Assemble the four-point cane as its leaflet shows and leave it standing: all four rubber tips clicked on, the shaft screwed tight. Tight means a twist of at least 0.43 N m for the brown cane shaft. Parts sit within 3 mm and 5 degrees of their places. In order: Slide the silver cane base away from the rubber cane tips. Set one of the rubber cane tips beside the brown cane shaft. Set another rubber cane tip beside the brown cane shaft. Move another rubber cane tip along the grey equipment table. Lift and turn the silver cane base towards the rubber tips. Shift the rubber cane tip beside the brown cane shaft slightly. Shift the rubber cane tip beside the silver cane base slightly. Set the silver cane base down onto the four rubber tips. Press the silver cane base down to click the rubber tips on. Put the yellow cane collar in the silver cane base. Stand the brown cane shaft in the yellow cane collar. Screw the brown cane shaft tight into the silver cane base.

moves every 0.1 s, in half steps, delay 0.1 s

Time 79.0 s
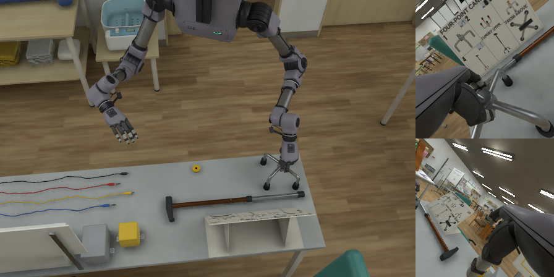C555 R422840483536582455551443436096t515488623i526605624m505606625r484606622l460602603e415839592 L594894482498600499498501600039t515480624i523427626m505426625r488457555l472460550e612833585

L500502502t500491499i500504499m500504499
Lt500501500i500501500m500501500
Li500499500m500499500
hold
Lt500501500i500499500m500499500
L500502500i500499500m500499500
Lt500503500i500497500m500497500
Li500497500m500497500
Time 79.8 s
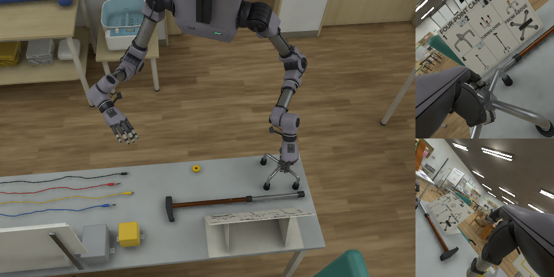C555 R422840483536582455551442436096t515488623i526605624m505606625r484606622l460602603e415839592 L594895482498600499498501600044t515483624i523424626m505424625r488457555l472460550e611833586

Lm500498500
Lr500502504l500501504
L500490500t500499500m500501500r500503506l501502505
L500472498502500498500r500503507l501502507
L500462498502500496500r500501506
L500460498i500501500r500500504l500500503
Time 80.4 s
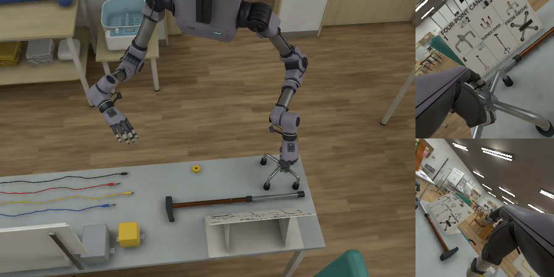C555 R422840483536582455551443436096t515488623i526605624m505606625r484606622l460602603e415839592 L594892482498600499498501600048t515484624i523422626m505422625r489460561l473462556e613832585

L498468500500500498500r500499503l500500502
hold
Lr500500501
L500500502
hold
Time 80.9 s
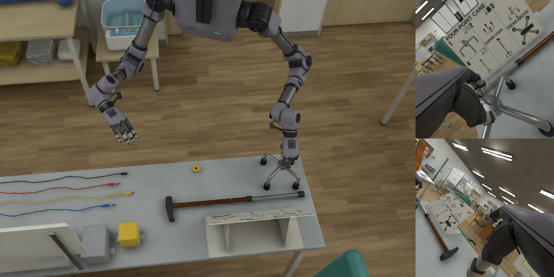C555 R422840483536582455551442436096t515488623i526605624m505606625r484606622l460602603e415839592 L594886481500600499498501600047t515484624i523422626m505422625r489460566l473462559e617829585

hold
Lt500497500i500504500m500504500
Lt500493500i499508500m500507500
Lt500490500i499510500m500510500
Lt500489500i499511500m500511500
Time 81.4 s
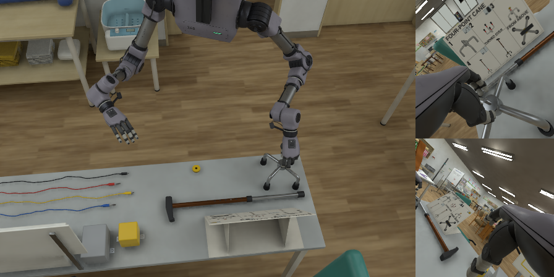C555 R422840483536582455551442436096t515488623i526605624m505606625r484606622l460602603e415839592 L594886482500600499498501600037t515480624i523428626m505427626r489460566l473462559e617828585

Lt500490500i499507500m500506500
Lt500497500i499506500m500505500
Lt500497500m500504500
Lt500499499i500503499m500502499
Lt501492498i500505498m500504498r500500498l500500499
